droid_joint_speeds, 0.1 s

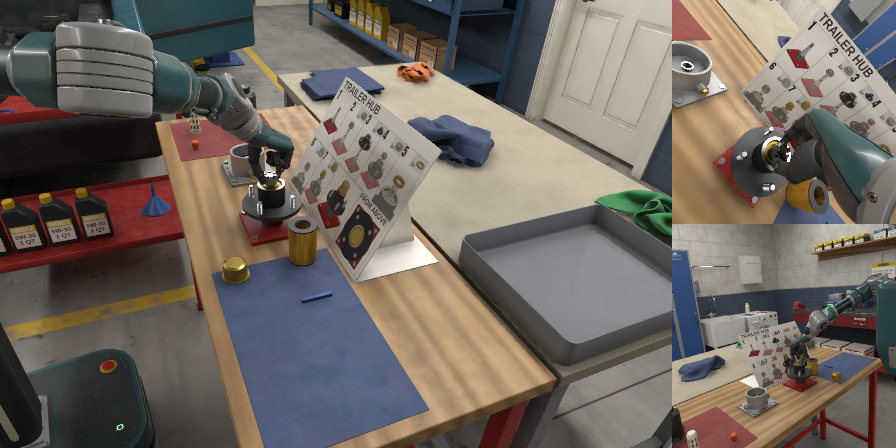R joints 106 54 -126 111 -125 42 -117, 558 -170 127, 0 1 -100, 97 22 0, 11, tips 15 28 124, 16 65 125, 7 44 63, -10 41 57, -22 41 51. Torso joints 710. Base. Camera 236 -1024 633, 41 71 -57, 88 -47 4

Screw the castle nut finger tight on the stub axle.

[-0.24, -0.31, 0.31, 0.13, -0.39, 1.34, 1.79, 1.00, 0.000, 0.000, 0.000, 0.000, 0.000, 0.000, 0.000, 0.000, 0.000, 0.000, 0.000, 0.000, 0.000, 0.000, 0.000, 0.000, 0.000, 0.000, 0.00]
